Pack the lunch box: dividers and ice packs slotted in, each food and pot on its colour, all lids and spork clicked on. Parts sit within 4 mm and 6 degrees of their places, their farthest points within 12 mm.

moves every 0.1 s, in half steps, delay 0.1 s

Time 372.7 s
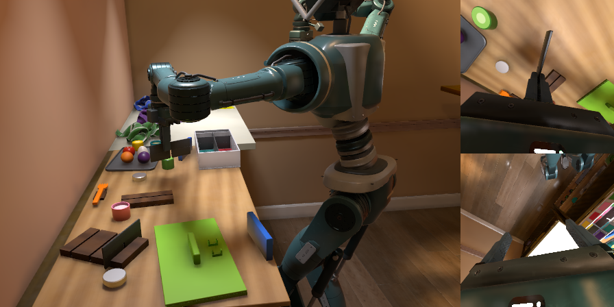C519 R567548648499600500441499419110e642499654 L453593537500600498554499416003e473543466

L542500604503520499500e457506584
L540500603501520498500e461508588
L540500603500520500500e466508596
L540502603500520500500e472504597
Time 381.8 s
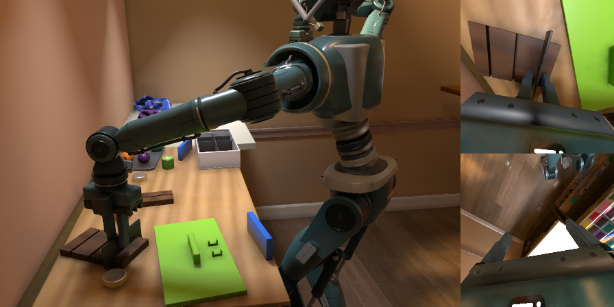C519 R567548648499600500441499419110e642499654 L439614433500600499593500464020e510537434

L500500500500500500480
hold
hold
hold
hold
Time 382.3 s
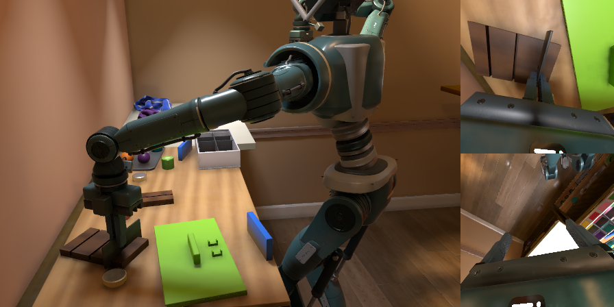C519 R567548648499600500441499419110e642499654 L439614433500600499593500464003e510537434

hold
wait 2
L500486500
L500470500
L500442500
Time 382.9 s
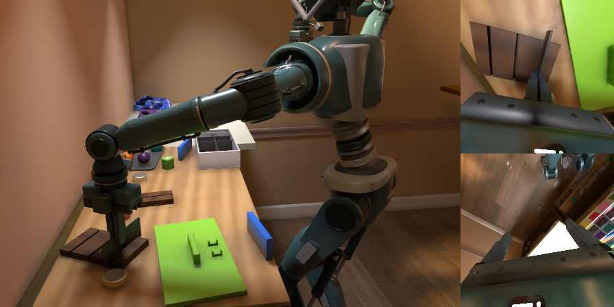C519 R567548648499600500441499419110e642499654 L438610433500600499593500464003e511537434

L501420503
L505416515500502500500
L511430534500506500500e512500495
L518458561500514500500e512504495
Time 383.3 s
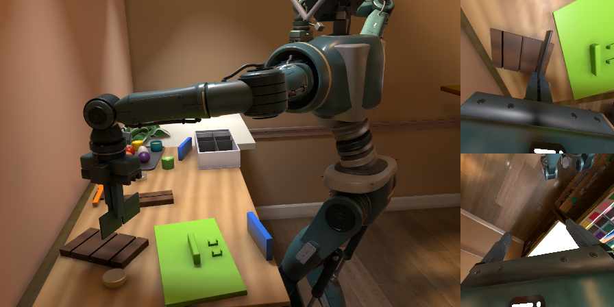C519 R567548648499600500441499419110e642499654 L440595437500600499593500463003e515535433

L524482587501518498500
L529496602501520498500
L531500607500522500500
L531500607500522500500
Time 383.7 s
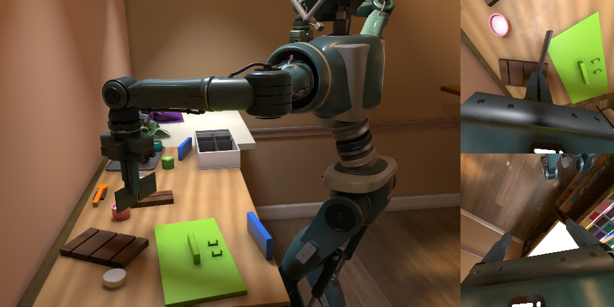C519 R567548648499600500441499419110e642499654 L445592457499600499586500449003e516535432

L531502607501522498500e481510505
L529502606501522498500
L528500608501522498500
L531500607503522499500
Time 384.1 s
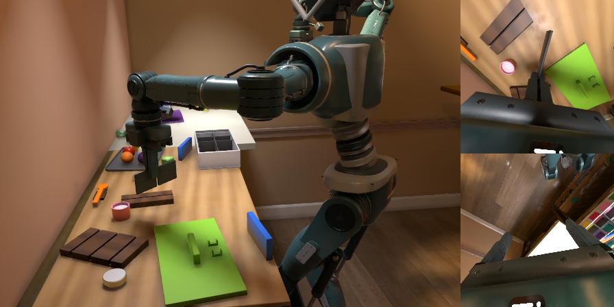C519 R567548648499600500441499419110e642499654 L451593480500600498577499436003e510536434

L531502607502522501500
L529502606500522500500
L529500606500522500500
L529500606501520498500
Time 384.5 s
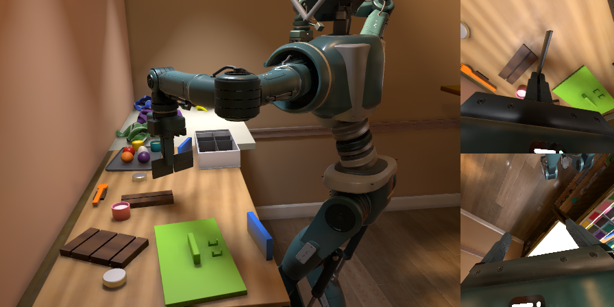C519 R567548648499600500441499419110e642499654 L459593506499600499564499423003e498538440

L529500606501520498500
L529500606500522500500
L527500605502522501500
L529500606502522501500
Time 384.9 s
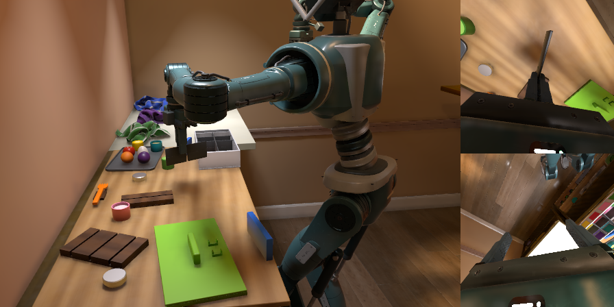C519 R567548648499600500441499419110e642499654 L464593526499600499553499415003e482542454

L529500606500522500500e428512593
L528500608500522500500e434504598
L528500608500522500500e443508603
L529500606501522498500e454512609
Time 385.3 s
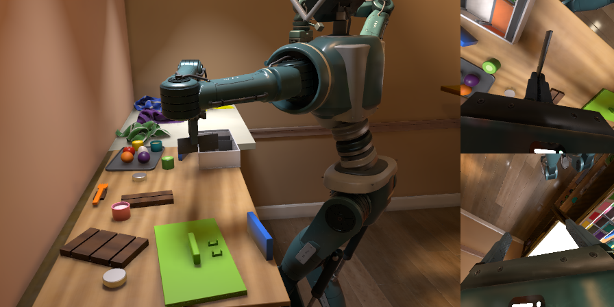C519 R567548648499600500441499419110e642499654 L471593552499600498536499407003e468544475

L529502606501522498500e462508610
L529502606502522501500
L527500605502520501500
L527506598502520501500
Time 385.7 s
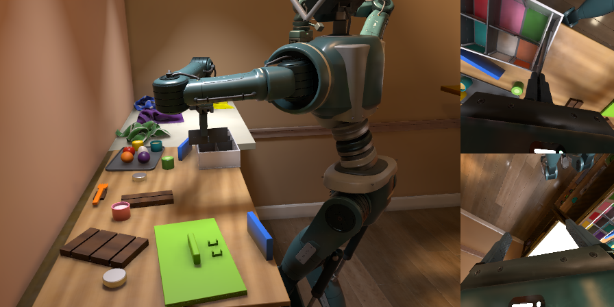C519 R567548648499600500441499419110e642499654 L477593574499600499522499402003e462546499

L523516585500518500500
L515522555500512500500
L507524527
L502516508
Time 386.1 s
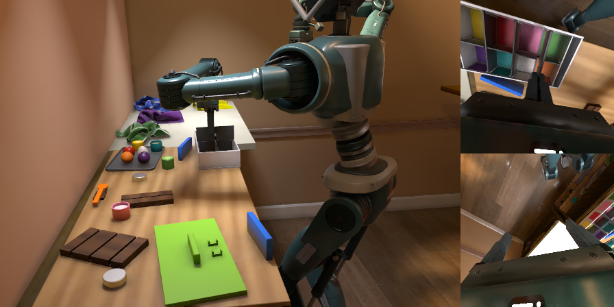C519 R567548648499600500441499419110e642499654 L480598585499600499514499401003e462548513

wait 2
L500500500
hold
L501504498
L504512498501502498500
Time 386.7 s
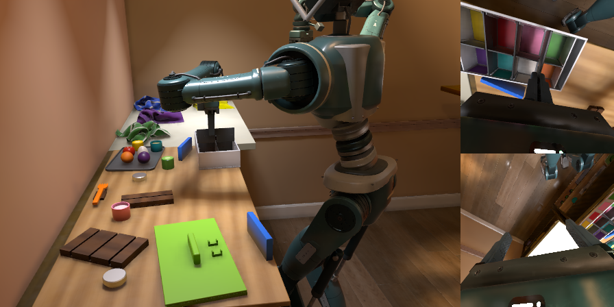C519 R567548648499600500441499419110e642499654 L480599585499600499514499401003e462549513

L504520498
L503524499
L500526500
L500524500
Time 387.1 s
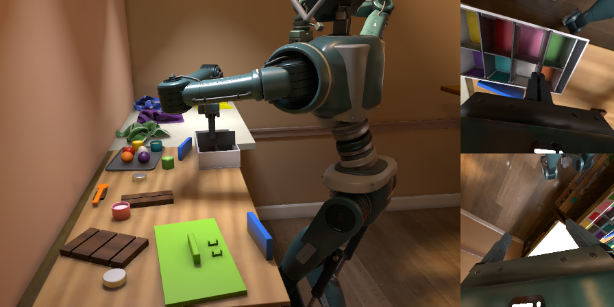C519 R567548648499600500441499419110e642499654 L481603584500600499513499401003e463551512

L500520500
L500512500
hold
hold
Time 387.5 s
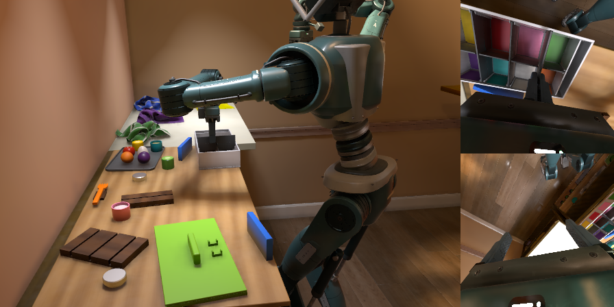C519 R567548648499600500441499419110e642499654 L481605584500600499513499401003e463552512

L500512500
L500520500
L500532500
L500540500
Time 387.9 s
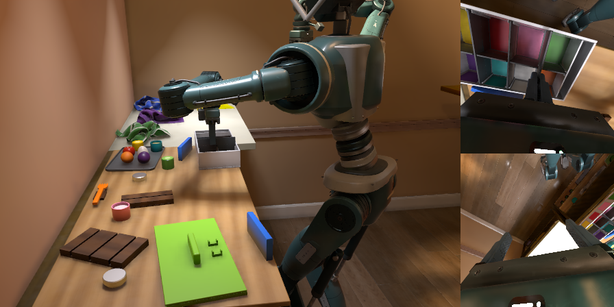C519 R567548648499600500441499419110e642499654 L481608584500600499513499401003e463553512

L500538500
L500530500
L500518500
hold
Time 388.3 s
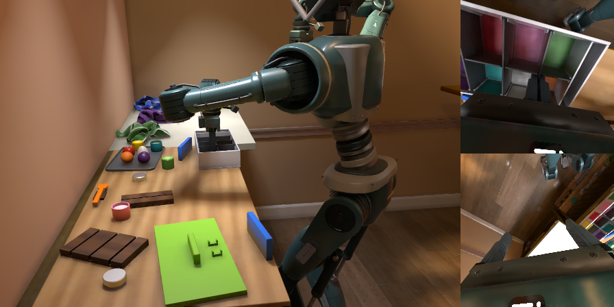C519 R567548648499600500441499419110e642499654 L481614584500600499513499401003e463556512

hold
L500504500
hold
hold
L500504500500500500510
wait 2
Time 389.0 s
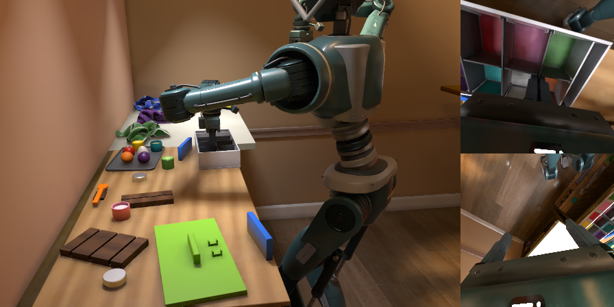C519 R567548648499600500441499419110e642499654 L481615584500600499513499401013e463556512

hold
L500496500
L500488500
L500472500
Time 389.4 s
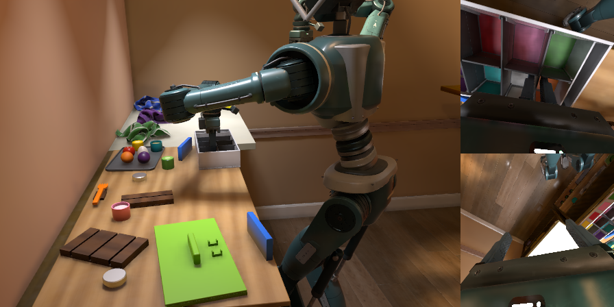C519 R567548648499600500441499419110e642499654 L481614584500600499513499401013e463556512

L500454500
L500444500
L500442500
L498450499
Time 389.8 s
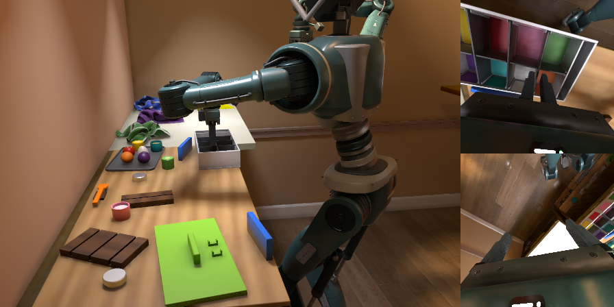C519 R567548648499600500441499419110e642499654 L481603584500600500513500401013e463551512

L500464500
L500482500
L500494500
L500498500
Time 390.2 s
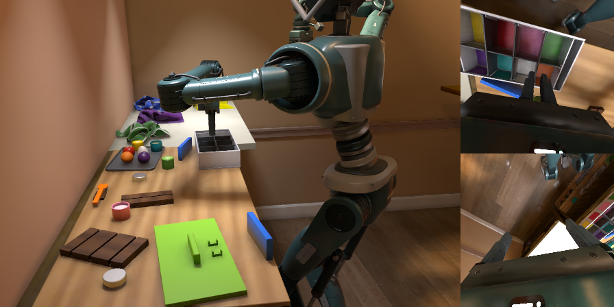C519 R567548648499600500441499419110e642499654 L481598584500600499513500401013e462549512

hold
hold
B500499504
B501497515
B503493530
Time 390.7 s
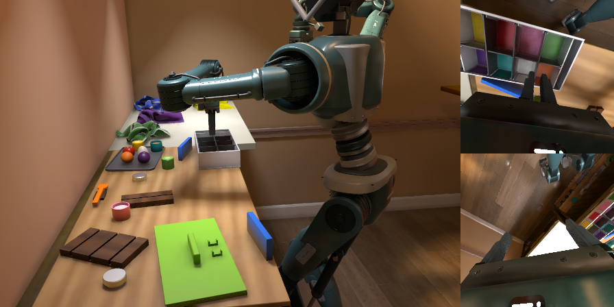C519 R566548648499600500442499419110e640499656 L481597584500600499514499401013e463549511

B505490545
B506487557
B507486566
B508485570
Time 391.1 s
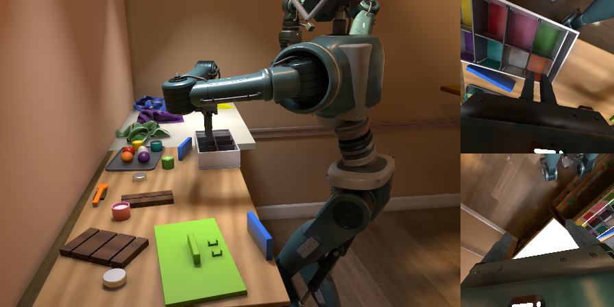C519 R552548650499600499454499411110e622499669 L477598574500600499528499404013e471549497

B508484571
B507485568
B506487561
B505489551
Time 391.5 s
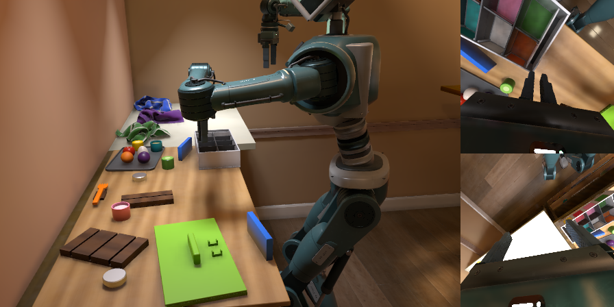C519 R532548649499600499473499404110e598499681 L475598558500600499547499412013e484549483

B504492538
B503495522
hold
hold
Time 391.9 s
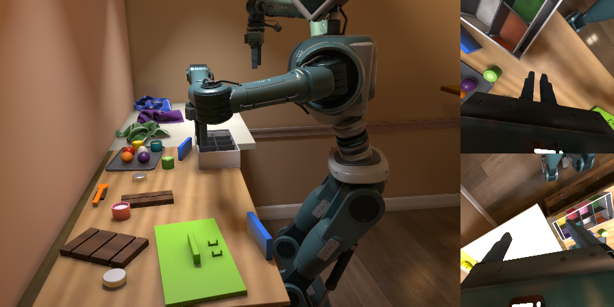C519 R523548646500600499482499402110e588499685 L474598551500600499556500417013e489549478

hold
hold
hold
L504500489500496500515
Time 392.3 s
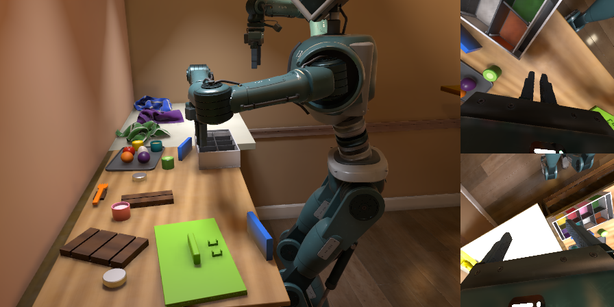C519 R523548646499600499482499402110e588499685 L474598551500600499555499417013e489549478

L510500474500490500500
L519500446500482500500
L527500425500476500500
L534500409500470500500
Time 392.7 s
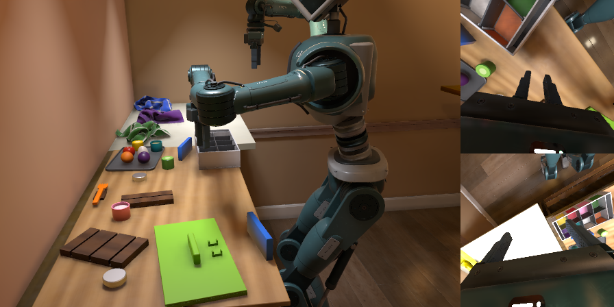C519 R523548647499600499482499402110e588499685 L477597543500600499563500422028e494549468

L538500402500466500500
L537500399500466500500
L537500399498466499500
L539502400499466497500
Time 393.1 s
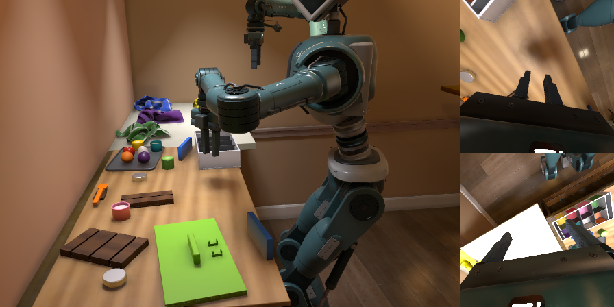C519 R523548646499600499482499402110e588499685 L485597522499600500580500440028e509547449

L537500399501466498500
L537500399500466500500
L537500399498466499500
L536500401498466499500
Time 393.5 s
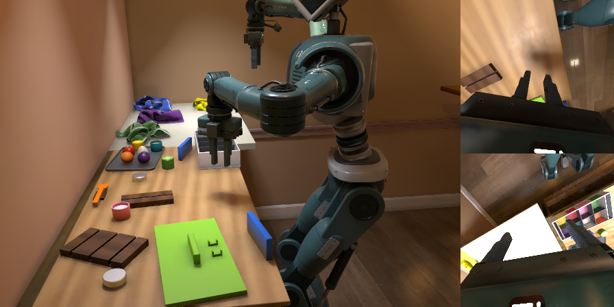C519 R523548646499600499482499402110e588499685 L493597500500600500593500462028e533543434

L536500401500466500500
L537500399500466500500
L537500399498466499500e619476490
L537500399498466499500
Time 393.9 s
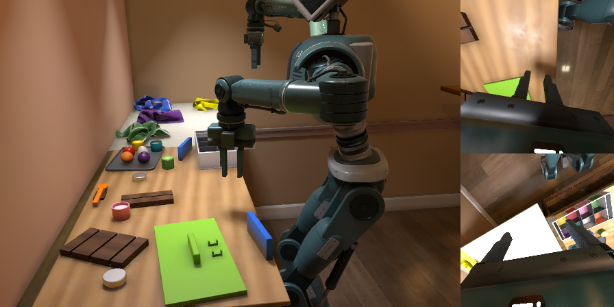C519 R523548646499600499482499402110e588499685 L501597476500600500599500490028e559536429

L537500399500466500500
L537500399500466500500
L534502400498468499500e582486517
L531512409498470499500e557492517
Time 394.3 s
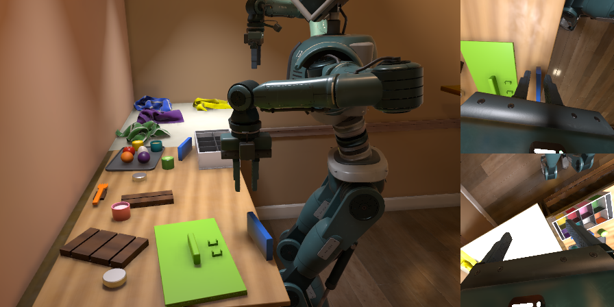C519 R523548646499600499482499402110e588499685 L509597454500600500599500514028e580532432

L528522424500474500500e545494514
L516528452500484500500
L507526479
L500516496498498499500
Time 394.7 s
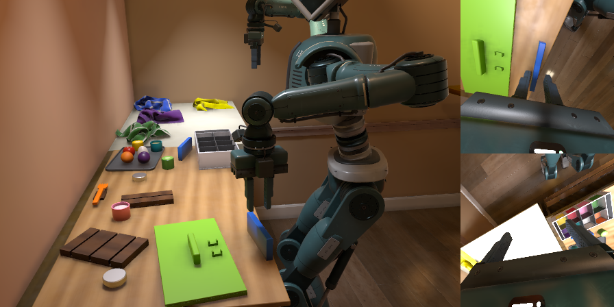C519 R523548646499600499482499402110e588499685 L513602443500600500596500527028e586531434

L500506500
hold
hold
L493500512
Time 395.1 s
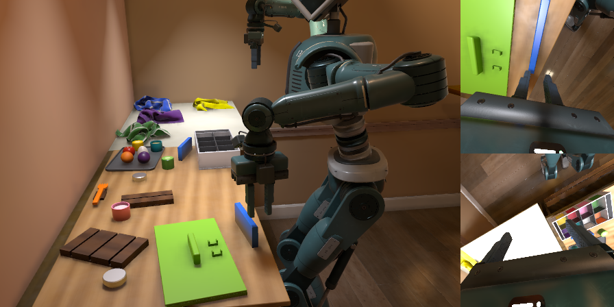C519 R523548646499600499482499402110e588499685 L513603443501600499596499528028e585531434

L485500526
L474500545500498500500
L468502556
L474516545
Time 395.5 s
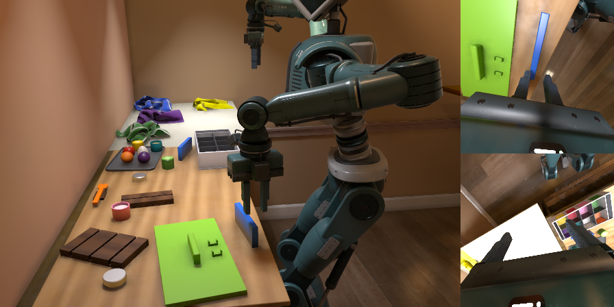C519 R523548646499600499482499402110e588499685 L509603450501600499596500528028e578532431

L485528526
L494534510
L498532503e490506497
L500518500e498510499
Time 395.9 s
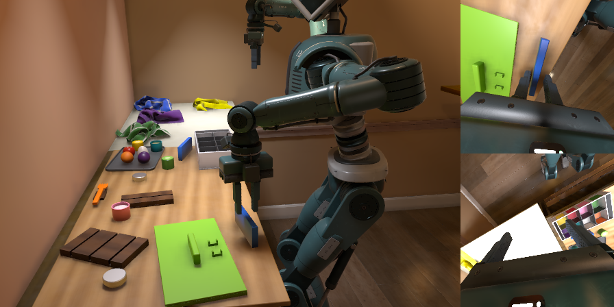C519 R523548646499600499482499402110e588499685 L507609455501600499596499528028e573533430

L500506500e500504500
hold
L500498500500500500472
hold
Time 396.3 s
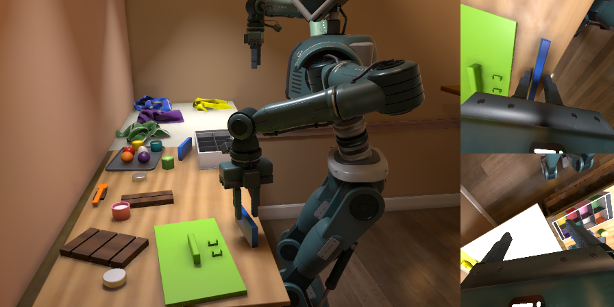C519 R523548646499600499482499402110e588499685 L507611455501600499596500528024e573534430

L500500500
hold
hold
hold
L500488500
